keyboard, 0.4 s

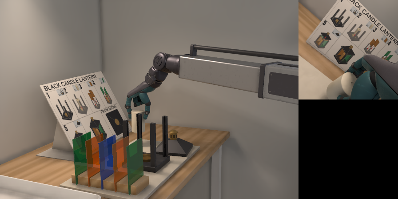R -51 345 1430, 0 100 0, -90 0 43, 43, tips 15 16 122, 24 74 123, 6 74 122, -8 29 69, -16 30 60. Camera 1256, 0 20 98, 100 2 0

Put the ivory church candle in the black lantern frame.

> d1 r88 s2 x15 thumb 0 7 -2 index -1 -4 0 middle 0 -3 -1 ring 0 -1 -2 little -1 1 -2
